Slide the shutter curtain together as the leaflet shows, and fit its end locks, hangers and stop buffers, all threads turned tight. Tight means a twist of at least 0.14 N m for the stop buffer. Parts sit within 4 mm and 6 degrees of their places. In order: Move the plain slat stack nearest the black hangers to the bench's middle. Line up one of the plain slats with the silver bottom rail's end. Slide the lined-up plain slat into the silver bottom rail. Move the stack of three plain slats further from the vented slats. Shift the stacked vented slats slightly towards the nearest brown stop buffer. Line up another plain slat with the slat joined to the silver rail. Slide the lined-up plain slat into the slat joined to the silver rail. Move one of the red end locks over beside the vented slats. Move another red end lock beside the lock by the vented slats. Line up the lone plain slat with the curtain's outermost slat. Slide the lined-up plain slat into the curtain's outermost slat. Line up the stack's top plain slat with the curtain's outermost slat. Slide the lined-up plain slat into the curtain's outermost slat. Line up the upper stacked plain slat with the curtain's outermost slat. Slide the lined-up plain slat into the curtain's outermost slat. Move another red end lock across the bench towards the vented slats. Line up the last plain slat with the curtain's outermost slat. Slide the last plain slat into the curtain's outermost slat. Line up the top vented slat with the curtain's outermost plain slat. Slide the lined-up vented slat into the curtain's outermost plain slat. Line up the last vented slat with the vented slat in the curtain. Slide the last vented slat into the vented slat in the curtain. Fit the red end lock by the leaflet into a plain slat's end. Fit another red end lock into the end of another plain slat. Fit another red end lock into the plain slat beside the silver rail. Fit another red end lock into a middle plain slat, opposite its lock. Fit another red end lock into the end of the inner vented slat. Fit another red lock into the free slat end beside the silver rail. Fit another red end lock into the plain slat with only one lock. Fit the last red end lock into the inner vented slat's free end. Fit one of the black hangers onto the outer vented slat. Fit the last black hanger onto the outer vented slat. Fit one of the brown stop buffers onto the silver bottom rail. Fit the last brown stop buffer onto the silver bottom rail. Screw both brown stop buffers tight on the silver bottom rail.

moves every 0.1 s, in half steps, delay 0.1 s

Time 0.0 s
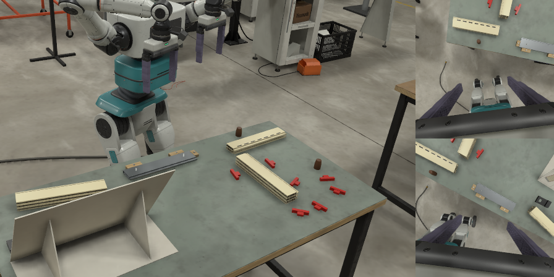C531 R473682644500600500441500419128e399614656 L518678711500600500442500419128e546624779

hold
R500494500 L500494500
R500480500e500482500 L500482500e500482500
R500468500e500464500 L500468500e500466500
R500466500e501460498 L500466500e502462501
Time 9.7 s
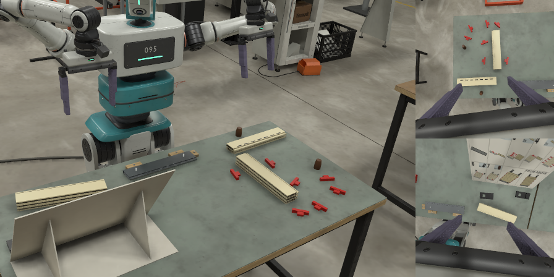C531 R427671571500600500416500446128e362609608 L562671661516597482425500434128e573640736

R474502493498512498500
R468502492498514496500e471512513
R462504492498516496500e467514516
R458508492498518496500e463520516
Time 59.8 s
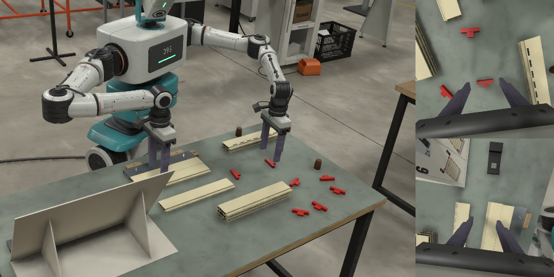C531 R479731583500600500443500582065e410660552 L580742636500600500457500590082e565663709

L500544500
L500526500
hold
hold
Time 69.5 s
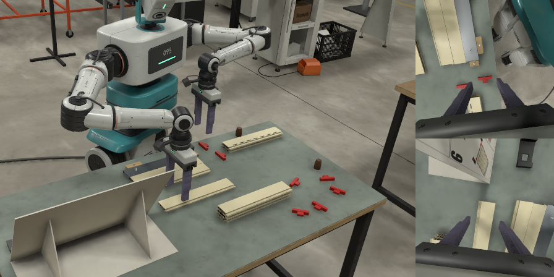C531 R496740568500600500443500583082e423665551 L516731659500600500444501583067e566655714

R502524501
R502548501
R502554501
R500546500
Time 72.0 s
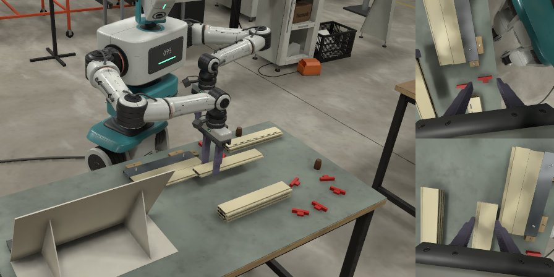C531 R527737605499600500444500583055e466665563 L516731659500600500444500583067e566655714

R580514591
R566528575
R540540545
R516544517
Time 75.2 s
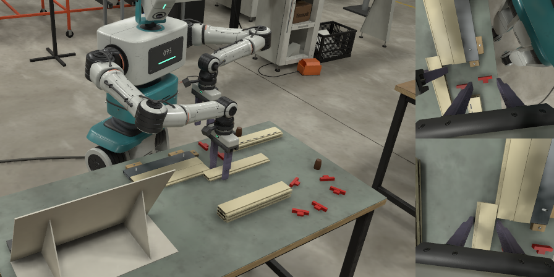C531 R532750615500600500444500583065e473672569 L516731659500600500444500583067e566655714

R518490473
R523500467
R520504472
R512504484
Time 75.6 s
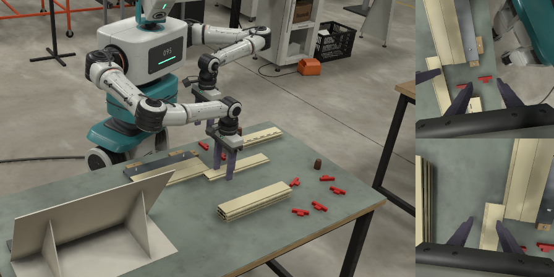C531 R536749609500600500444500583065e473671569 L516731659500600500444500583067e566655714

R504506493
R484506488
R455506469e460494469
R430506452e437490456
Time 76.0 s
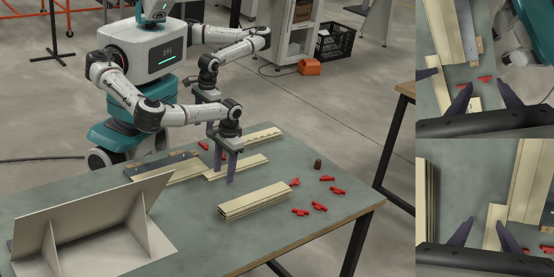C531 R532749606500600500444500583065e469671566 L516731659500600500444500583067e566655714

R418506444
R415506442
R413506441
R413506441
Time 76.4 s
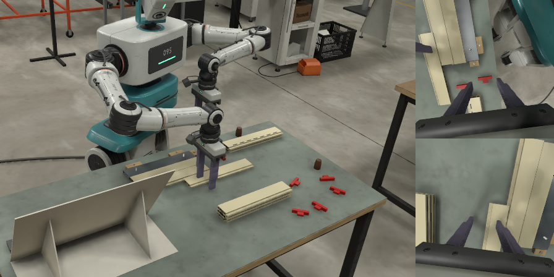C531 R515749594501600501444500583065e450669556 L516731659500600500444500583067e567655714

R413506441
R412506443
R411506445
R417506450
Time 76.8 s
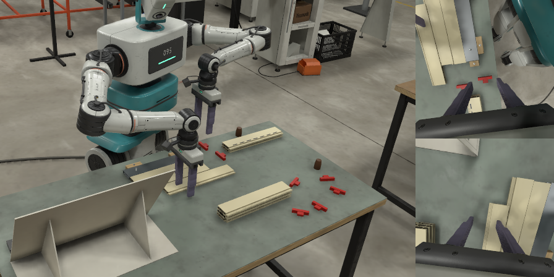C531 R499749583501600501444500583065e434668552 L516731659500600500444500583067e567655714

R428506456499498502500
R446506469
R474506485
R491506496
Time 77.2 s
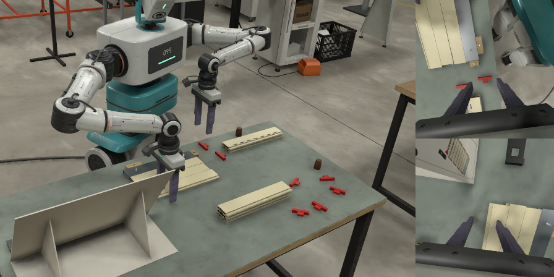C531 R486749575501600501444500583065e416667552 L516731659500600500444500583067e567655714

hold
R496506498497500501500
hold
hold
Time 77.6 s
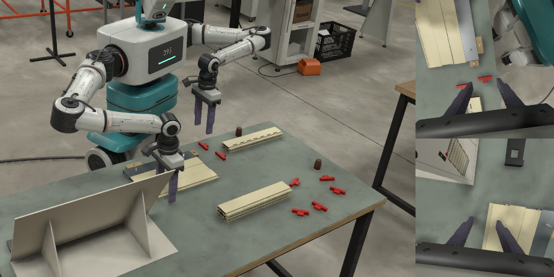C531 R486749575500600500444500583065e416667552 L516731659500600500444500583067e566655714

R496494498
R499480497
R508454497e501480498
R522436495e517474497
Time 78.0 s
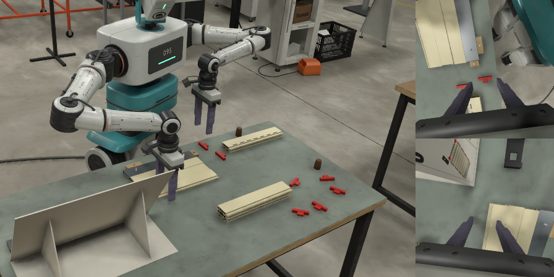C531 R487744574500600500444500583065e416665552 L516731659500600500444500583067e566655714

R558448486
R594470477
R612484473
R617490471
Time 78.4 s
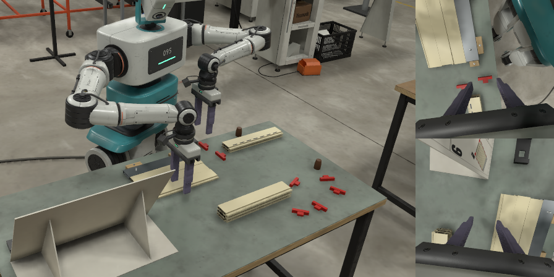C531 R504736570500600500444500583065e432663552 L516731659500600500444500583067e566655714

R617494471
R615496470
R614496472
R609494474
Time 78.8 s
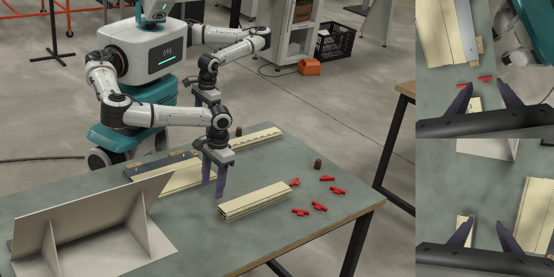C531 R526735565499600501444499583065e449663555 L516731659500600500444500583067e566655714

R589496477
R565498481
R535500488
hold
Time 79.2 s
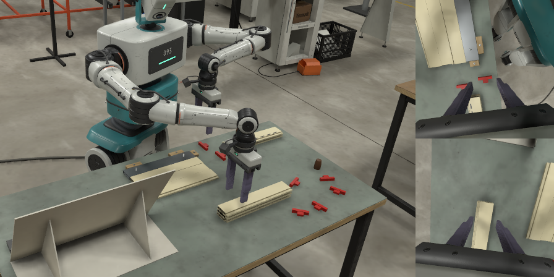C531 R544734561499600501444499583065e469663566 L516731659500600500444500583067e566655714

hold
hold
hold
hold
R500526500500500500517
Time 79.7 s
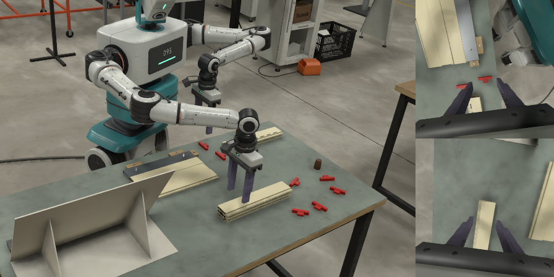C531 R544734560500600500444500583065e469663565 L516731659500600500444500583067e566655714

R500550500
R500556500
R501546498
R500526500
